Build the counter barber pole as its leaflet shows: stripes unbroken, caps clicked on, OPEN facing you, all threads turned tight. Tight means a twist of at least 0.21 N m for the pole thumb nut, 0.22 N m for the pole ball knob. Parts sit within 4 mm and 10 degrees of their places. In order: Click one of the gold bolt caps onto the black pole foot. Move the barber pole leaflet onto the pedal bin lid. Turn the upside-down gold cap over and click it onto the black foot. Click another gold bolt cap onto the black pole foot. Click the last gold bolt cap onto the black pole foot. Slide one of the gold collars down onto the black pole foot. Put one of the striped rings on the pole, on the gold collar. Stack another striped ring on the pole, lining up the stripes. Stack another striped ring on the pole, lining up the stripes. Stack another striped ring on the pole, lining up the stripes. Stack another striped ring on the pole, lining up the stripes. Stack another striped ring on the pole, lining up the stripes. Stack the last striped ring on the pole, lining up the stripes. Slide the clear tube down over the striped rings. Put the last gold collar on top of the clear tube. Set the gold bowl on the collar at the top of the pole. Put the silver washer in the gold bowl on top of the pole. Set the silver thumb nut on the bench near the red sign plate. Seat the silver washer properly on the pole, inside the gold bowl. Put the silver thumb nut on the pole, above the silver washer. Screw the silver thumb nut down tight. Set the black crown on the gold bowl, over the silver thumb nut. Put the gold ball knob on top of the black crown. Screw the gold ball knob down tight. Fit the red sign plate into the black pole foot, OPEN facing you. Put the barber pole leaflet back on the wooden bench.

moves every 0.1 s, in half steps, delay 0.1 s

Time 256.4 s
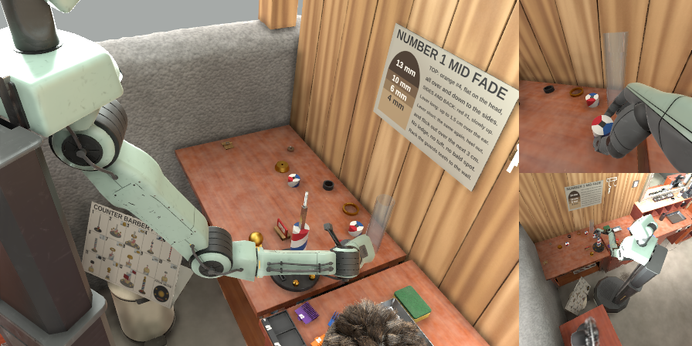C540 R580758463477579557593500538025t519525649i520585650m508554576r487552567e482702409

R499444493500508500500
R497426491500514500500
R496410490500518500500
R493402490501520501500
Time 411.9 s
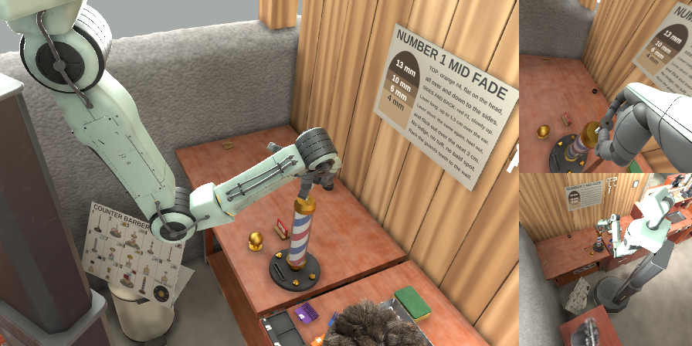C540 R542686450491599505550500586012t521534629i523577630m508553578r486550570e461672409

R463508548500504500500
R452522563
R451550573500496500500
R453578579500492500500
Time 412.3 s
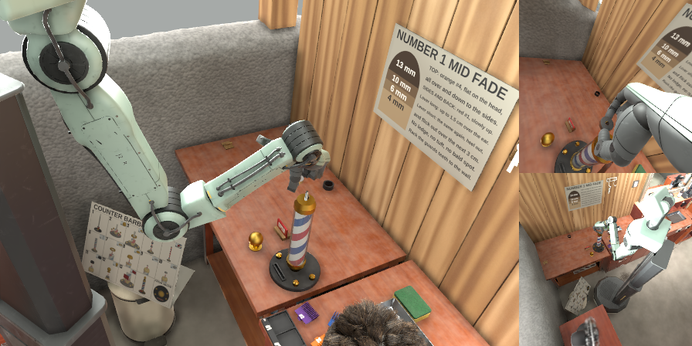C540 R534690462491599505552500586012t521534629i523577630m508553578r486550570e453674412

R460598578501492501500
R468610574503492500500
R471612571
R468612571
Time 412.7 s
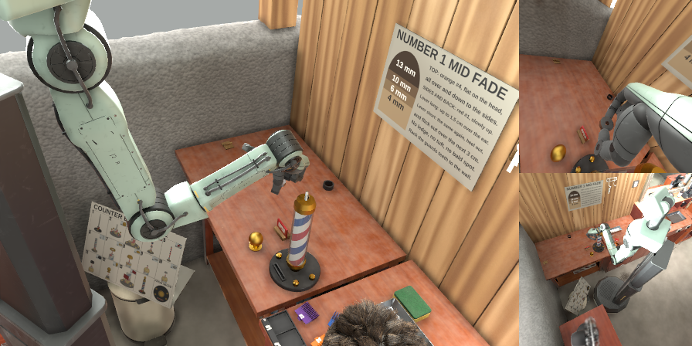C540 R525712479490599504546501589012t521534629i523576630m508553578r486550570e445675413

R469612573
R469612573501502499500t501502498
R472612573501504499500
R473610571503506497500
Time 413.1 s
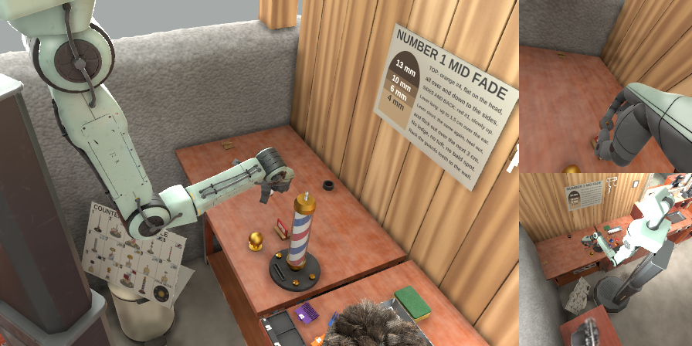C540 R518737495489599504547502588012t522534629i523577631m508553578r486550570e444675416

R474602566
R475592559503504497500
R484580539
R492572518501502499500
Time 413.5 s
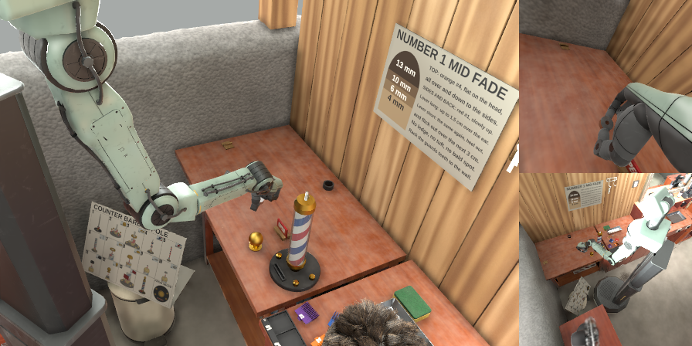C540 R513756508490599504549501587011t523534628i523577631m508553578r486550570e448674422

R500554506
R503536500
R501526499
R499524499
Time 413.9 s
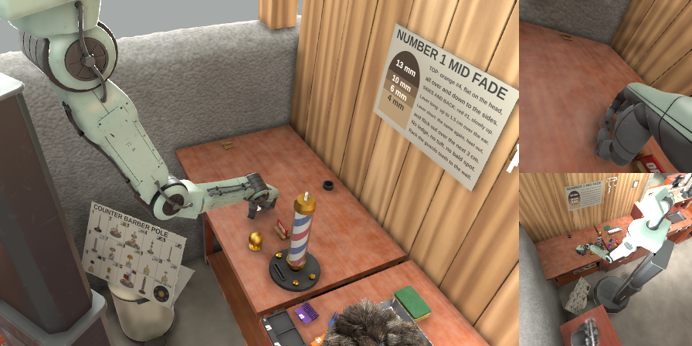C540 R513769510490599505550501587011t523534628i523577631m508553578r486550570e452672427

R500514500
hold
R501500499
hold
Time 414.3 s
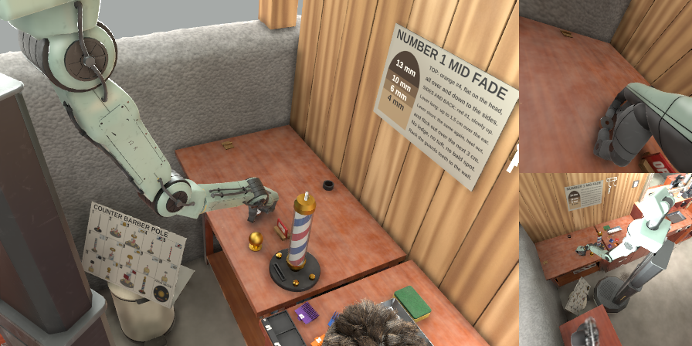C540 R513772510491599505550500587011t523534628i523577631m508553578r486550570e454671428

hold
Rt499501500
Ri501497499
Rt500500499i500499500
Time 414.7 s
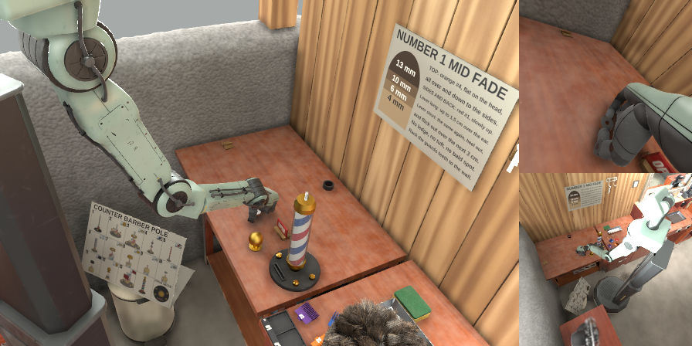C540 R513772510491599505550500587012t523534629i523577631m508553578r486550570e454671428

Rt500500499i500501500
Rt500499500
Rt500499500i500501500
Rt500498500i500501500
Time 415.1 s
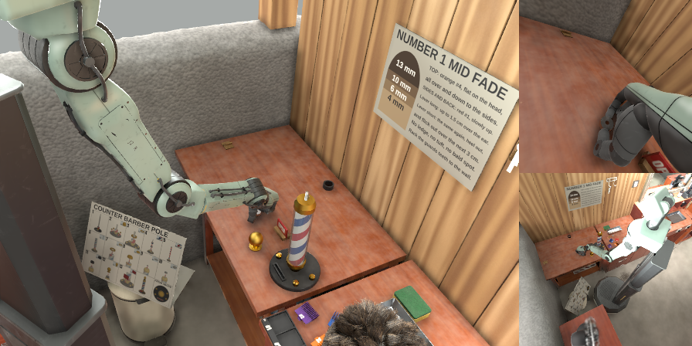C540 R513772510491599505550500587013t522533629i523578631m508553578r486550570e454671428

Rt500495501i499505500
Rt500491501i498510500m500499505r500499504
Ri498512499m500500507r500499506
Rt500495499i499508499m500499508r500499507
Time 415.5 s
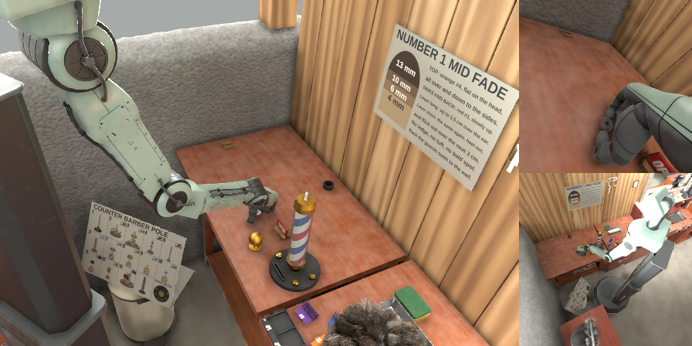C540 R513772510491599505550500587023t522526629i522585631m508553581r486550572e454671428

Ri500502500m500500506r501499506
Ri500498500m500500504
Rt499501500i500497500
Ri500497500m500500501r500500501
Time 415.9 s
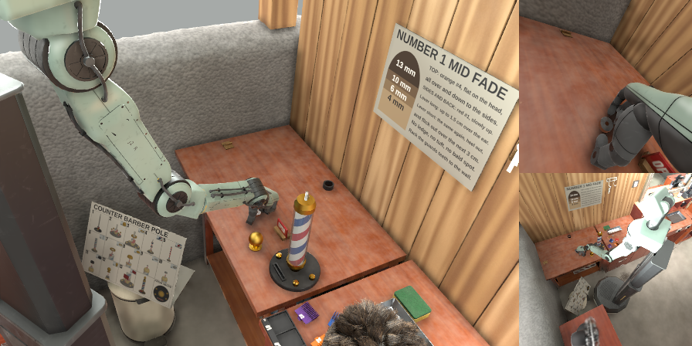C540 R513772510491599505550500587028t522523628i522589630m508552588r487548579e454671428

Rt500502500i500499500m500500501
hold
R501496499
R509484495
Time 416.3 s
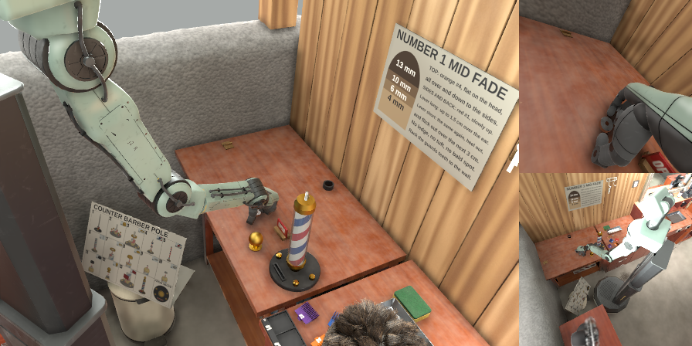C540 R513772510491599505550500587025t522525628i522587630m508552589r487548580e453671428

R519468491
R527452485
R531440477499496496500
R528428471493490490500
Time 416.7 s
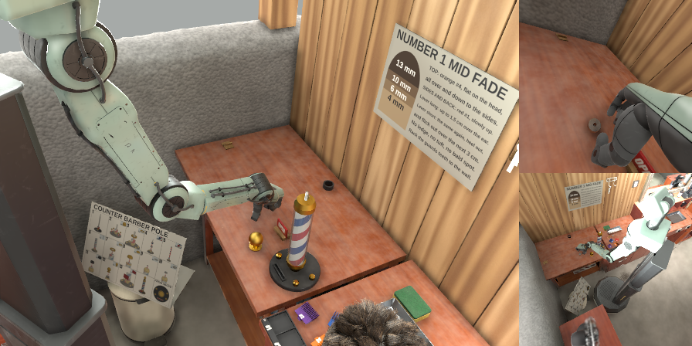C540 R517764507491599505549500587025t522525628i522587630m508552589r487548580e452672425

R525420468491484484500t500502500i500498500
R524412461489478480500t500505500i500496500
R521404455488474476500i500496500
R523396451488472473500i501496500
